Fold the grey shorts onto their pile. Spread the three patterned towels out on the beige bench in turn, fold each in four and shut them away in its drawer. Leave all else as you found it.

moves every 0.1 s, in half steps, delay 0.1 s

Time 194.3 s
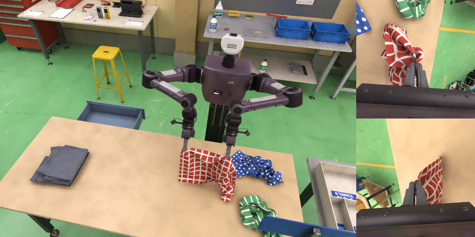C546 R513780456489582443516558580003e463716538 L573780443488582443483442420004e651703484

R496418480482500504500e505458513 L501420479482500504500e507462523
R496416480482500504500e505466513 L501420479482500504500e505454530
R498416480482500504500 L499418480480500504500e504458528
R498418480480500504500 L500418482480500504500e505472521
R498420480480500504500 L499418480482500504500e506478517
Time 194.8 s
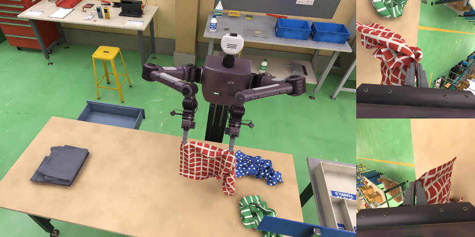C546 R511755449486569429514572568003e463705543 L573755437485569429486428432004e654689493

R498418480482500504500 L499418478482500504500e504480516
R499418480482500504500 L497416478480500504500e502482516
R500426482482500504500 L498422480482500504500
R500454490 L500452490488500503500
R502484498 L502482498
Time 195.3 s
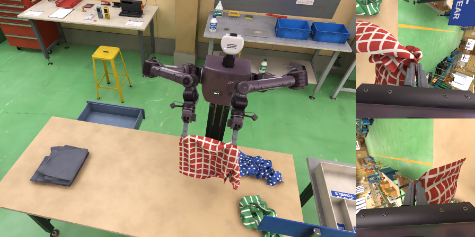C546 R511736444484558420512582557003e465701545 L572736431483557420489418444004e655684497

hold
L500500502
hold
hold
L503498505
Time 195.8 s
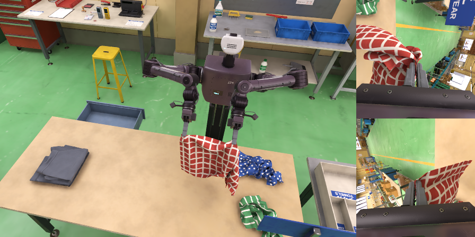C546 R511736443484558420512582557003e465701545 L572736431483557420489418444004e655684497

hold
R503498503
hold
hold
hold
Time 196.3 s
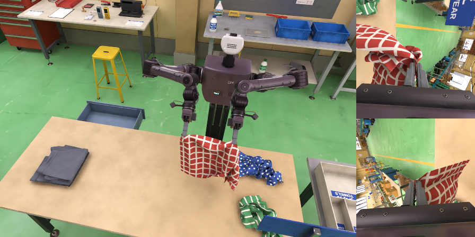C546 R511736444484558420512582557003e465701545 L572736431483557420489418444004e656684497

hold
hold
hold
E500498
E500484
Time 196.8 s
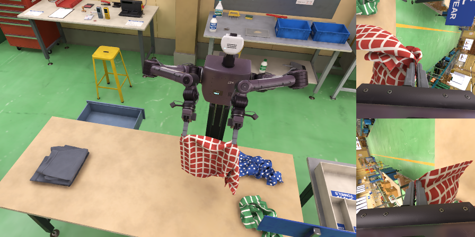C546 R511736444484558420512582557003e465701545 L572736431483557420489418444004e656684497

E500462
E500445
E500447
hold
hold
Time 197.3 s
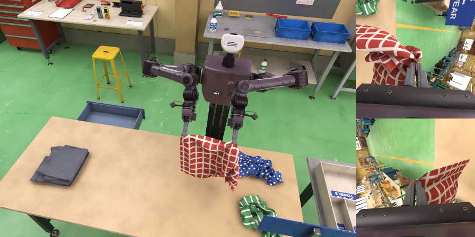C546 R511736444484558420512582557003e465701545 L572736431483557420489418444004e655684497

hold
hold
hold
hold
hold
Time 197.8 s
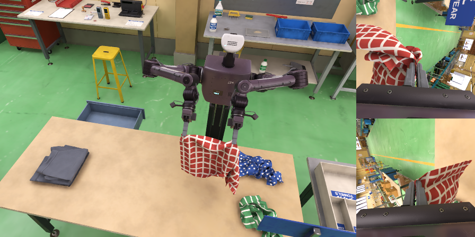C546 R511736444484558420512582557003e465701545 L572736431483557420489418444004e655684497

hold
hold
hold
hold
hold
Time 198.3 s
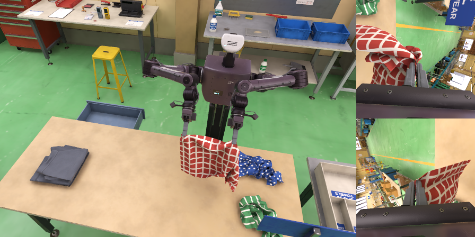C546 R511736444484558420512582557003e465701545 L572736431483557420489418444004e655684497

hold
hold
hold
hold
hold
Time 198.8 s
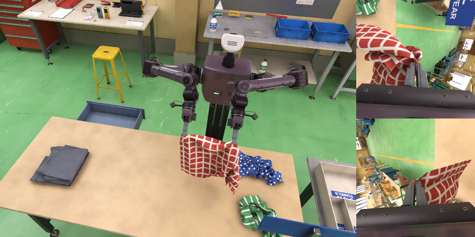C546 R511736444484558420512582557003e465701545 L572736431483557420489418444004e655684497

hold
hold
hold
hold
hold
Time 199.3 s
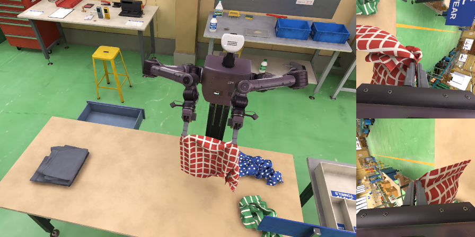C546 R511736444484558420512582557003e465701545 L572736431483557420489418444004e655684497

hold
hold
hold
hold
hold
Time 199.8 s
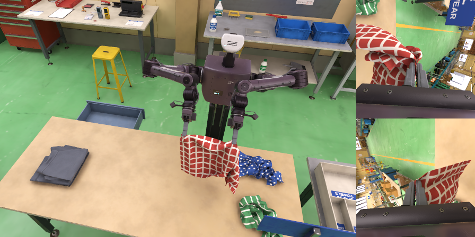C546 R511736444484558420512582557003e465701545 L572736431483557420489418444004e655684497

hold
hold
hold
hold
hold
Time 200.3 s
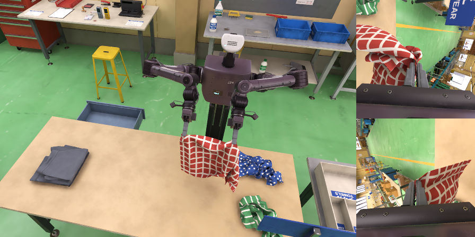C546 R511736444484558420512582557003e465701545 L572736431483557420489418444004e655684497

hold
hold
hold
hold
hold
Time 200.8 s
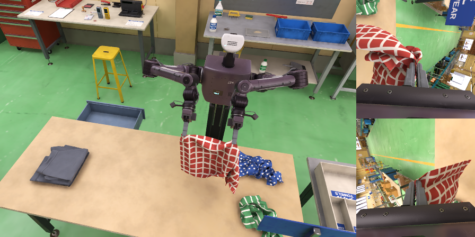C546 R511736444484558420512582557003e465701545 L572736431483557420489418444004e655684497

hold
hold
hold
hold
R493498506 L516498500
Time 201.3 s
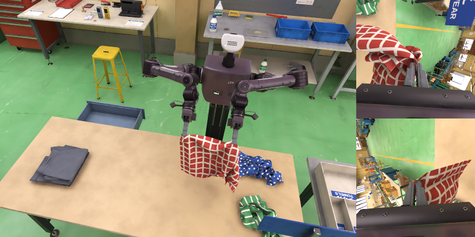C546 R511736444484558420512582557003e465701545 L572736431483557420489418444004e655684497

R483498508 L530498497
R479498509 L536498496500500500500
R481498506 L534498496
R489500505 L522500499
L512500499
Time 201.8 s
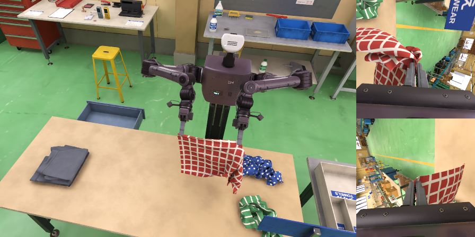C546 R507736445485558420511582557003e462703548 L578736430482557420489418444003e662686498

hold
hold
hold
L505498503
hold
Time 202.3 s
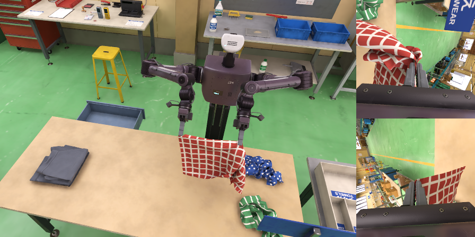C546 R506736445485558420512582557003e462704548 L579736430483557420489418444003e663686498

hold
R498498502
hold
hold
hold
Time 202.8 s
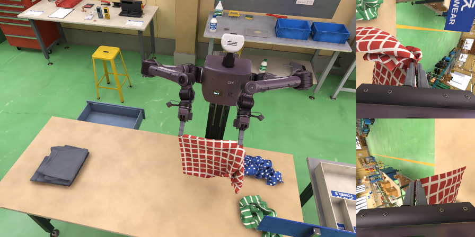C546 R506736445485558420511582557003e462704548 L579736430483557420489418444003e663686498

hold
hold
hold
hold
hold
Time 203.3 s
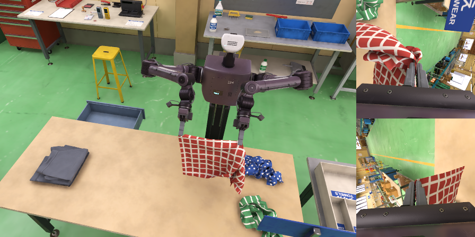C546 R506736445485558420511582557003e462704548 L579736430483557420489418444003e663686498

hold
hold
hold
hold
hold
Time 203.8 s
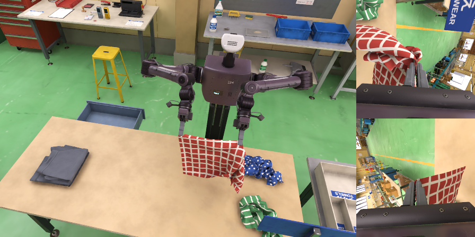C546 R506736445485558420512582557003e462704548 L579736430483557420489418444003e663686498

hold
hold
hold
hold
hold
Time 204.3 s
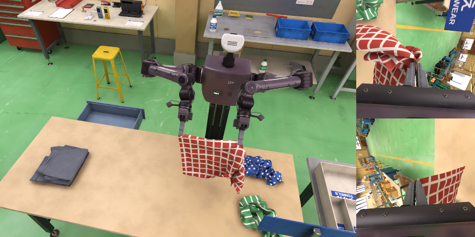C546 R506736445485558420512582557003e462704548 L579736430483557420489418444003e663686498

hold
hold
hold
hold
hold
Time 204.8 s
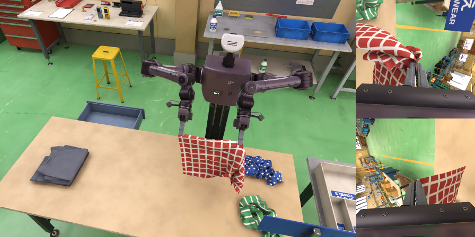C546 R506736445485558420512582557003e462704548 L579736430483557420489418444003e663686498

hold
hold
hold
hold
hold
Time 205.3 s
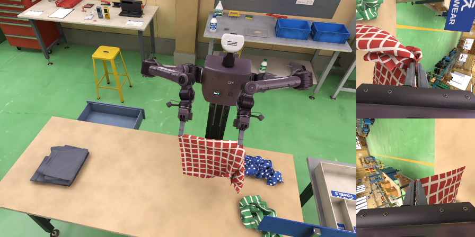C546 R506736445485558420512582557003e462704548 L579736430483557420489418444003e663686498

hold
hold
hold
hold
hold
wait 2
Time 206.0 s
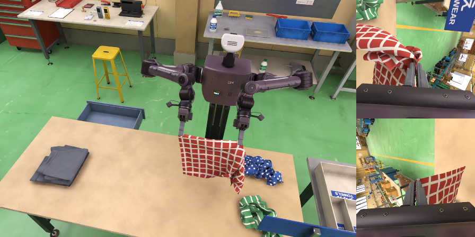C546 R506736445485558420512582557003e462704548 L579736430483557420489418444003e663686498

hold
hold
R504492501 L479498507
R511488502 L458498512e449482491
R513486501 L454498513
R508488500 L463498510500500500510
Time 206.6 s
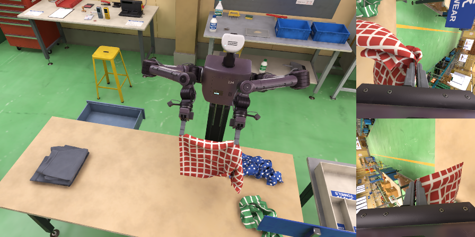C546 R508734444484558420512582557003e463703547 L573736431483557420489418444003e658684498

R506490501e507490496 L479498509500500500509
R507490503e506488501 L491498506500500500522
R505492503e504492501 L499496504
R503494503 L499496504500500500524
R502494502 L497498505e492494502
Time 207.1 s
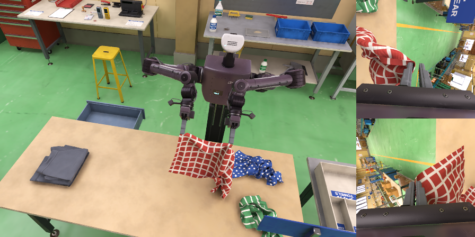C546 R508732444484558420512582557003e464700547 L568735432484558420489418443018e651683497

R502492502 L497498505498500500532e493490506
R500492502 Le495494505
R503490503 L501498506500500500507
R502488502 L509502512504500499500
R502488500 L519508518506500499503
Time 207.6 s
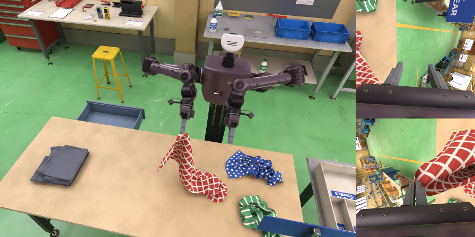C546 R508730444484558420512582557003e465699547 L568736433484558420488419443054e651681498

R503486497 L531516530508500500500e522492516
R503484495e508486498 L540524540508500500504e530488522
R501480496 L548528549508500498500e538498516
R501480494 L550528550508500498500e541508509
R501488496 L531518530e526508504
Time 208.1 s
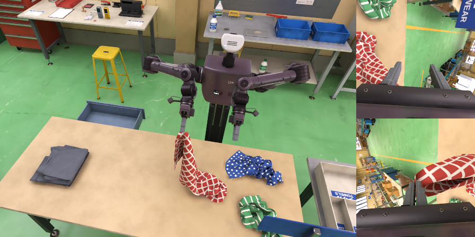C546 R508726442484558420511582557003e466697547 L577742443484563424487423438061e658680502

L510508510
hold
hold
hold
hold
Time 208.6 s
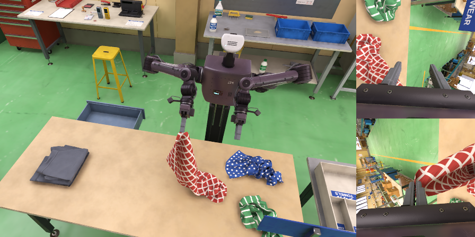C546 R508726442484558420512582557003e466696547 L580743445485564425487424437061e661680503

hold
hold
L502498502
hold
hold
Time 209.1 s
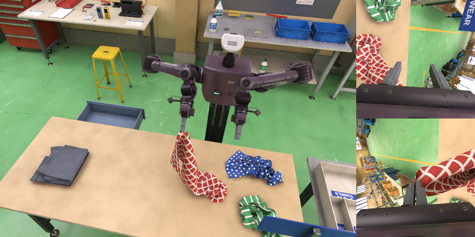C546 R508726442484558420512582557003e466696547 L580743445485564425487423437061e661680503

hold
hold
hold
hold
hold
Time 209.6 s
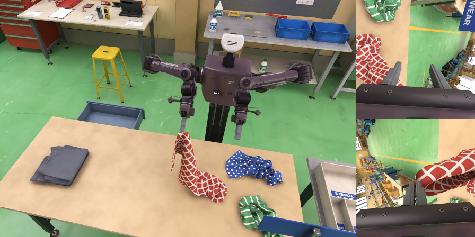C546 R508726442484558420512582557003e466696547 L580743445485564425487423437061e661680503

hold
hold
hold
hold
hold
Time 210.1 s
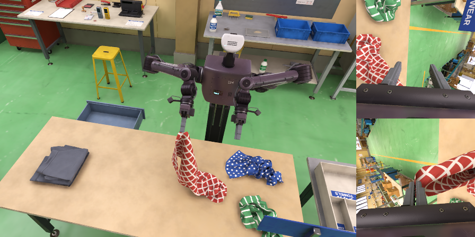C546 R508726442484558420512582557003e466696547 L580743445485564425487423437061e661680503

hold
hold
hold
hold
hold
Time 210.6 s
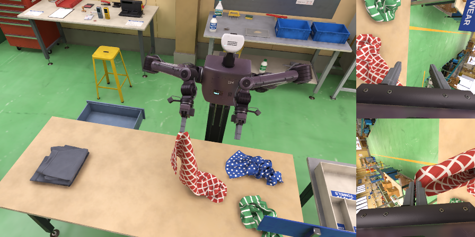C546 R508726442484558420512582557003e466696547 L580743445485564425487423437061e661680503

hold
hold
hold
hold
hold
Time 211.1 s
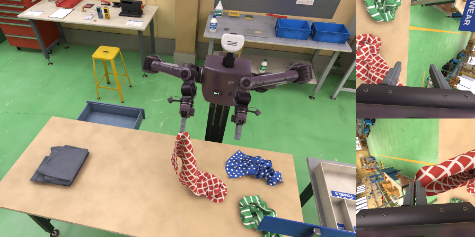C546 R508726442484558420512582557003e466696547 L580743445485564425487423437061e661680503

hold
hold
hold
hold
hold
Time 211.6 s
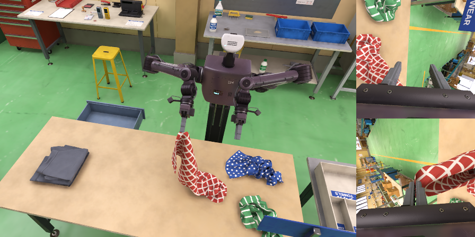C546 R508726442484558420512582557003e466696547 L580743445485564425487423437061e661680503

hold
hold
hold
hold
hold
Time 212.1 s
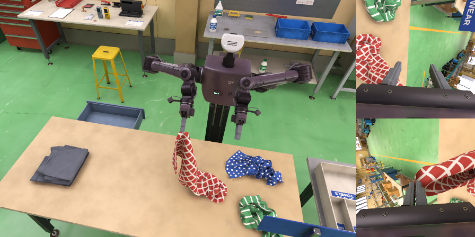C546 R508726442484558420512582557003e466696547 L580743445485564425487423437061e661680503

hold
hold
hold
hold
hold
